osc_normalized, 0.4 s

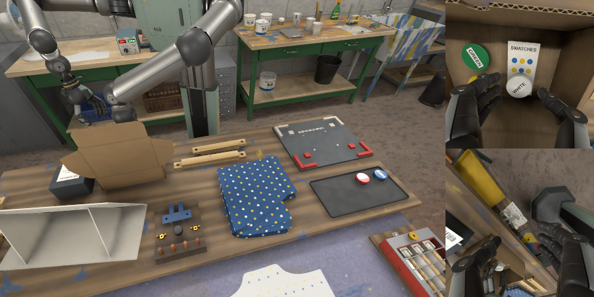R 416 -295 148, 0 18 -98, -100 0 0, 62, tips 0 -41 145, 23 39 147, 0 39 147, -23 39 147. L 542 -10 53, 5 2 -100, -49 87 -1, 62, tips 0 41 145, 23 -39 147, 0 -39 146, -23 -38 146. Base. Camera 1015 465 717, -68 -19 -71, -26 97 -1

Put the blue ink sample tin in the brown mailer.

[0.000, 0.000, 0.000, 0.000, 0.000, 0.000, 0.02, 0.000, 0.000, 0.000, 0.000, 0.000, 0.000, 0.000, 0.000, 0.000, 0.000, 0.000, 0.000, -0.201, 0.174, 0.356, 0.004, 0.003, 0.013, 0.02, 0.000, 0.000, 0.000, 0.000, 0.000, 0.000, 0.000, 0.000, 0.000, 0.000, 0.000, 0.000, 0.000, 0.000, 0.000]
